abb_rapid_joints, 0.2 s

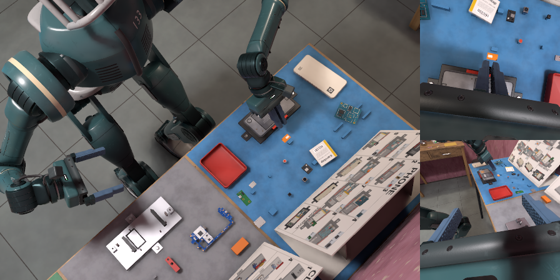R joints -13 33 43 139 -66 89 -49, 287 -232 201, 34 88 -32, 94 -30 18, 110. L joints 61 54 -71 123 -137 79 64, 481 196 55, 55 -3 -84, -7 -100 -1, 5. Torso joints 328. Base. Camera 791 -321 1400, -29 24 -93, 73 68 -5
T_ROB_R: MoveAbsJ [-13.0,32.6,43.3,138.9,-65.9,89.3,-48.6], vmax, fine, tool0;
T_ROB_R: g_MoveTo 110.0;
T_ROB_L: MoveAbsJ [60.9,53.8,-71.3,123.0,-136.8,79.4,63.5], vmax, fine, tool0;
T_ROB_L: g_MoveTo 5.4;
Set_torso [328.5];
Set_base [0.0,0.0,0.0];

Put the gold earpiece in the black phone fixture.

T_ROB_L: MoveAbsJ [58.2,63.8,-69.8,127.8,-134.9,74.6,61.2], vmax, fine, tool0;
T_ROB_L: g_MoveTo 6.8;
